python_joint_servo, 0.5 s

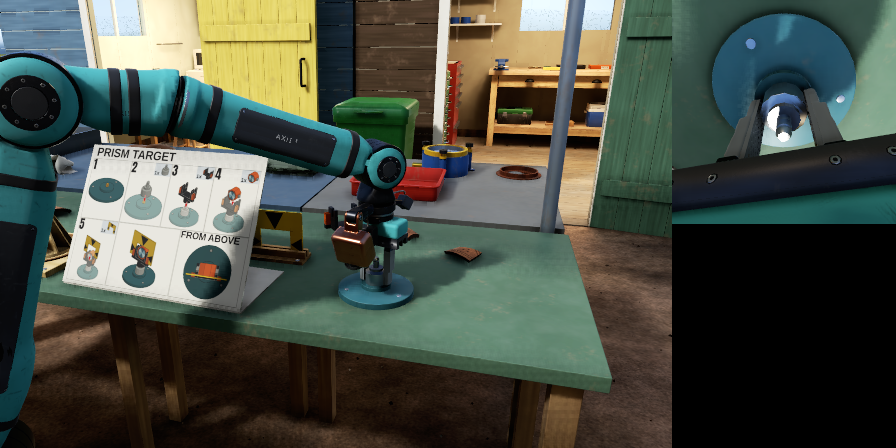R joints 54 13 98 0 69 147, 473 -575 37, 0 0 -100, -37 -93 0, 41. Base. Camera -471 -686 484, 92 19 -34, 19 -98 -1
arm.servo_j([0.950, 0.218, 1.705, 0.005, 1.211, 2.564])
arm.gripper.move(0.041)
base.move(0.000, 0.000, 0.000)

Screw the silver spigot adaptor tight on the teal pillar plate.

arm.servo_j([0.949, 0.219, 1.704, 0.004, 1.213, 2.654])
arm.gripper.move(0.031)
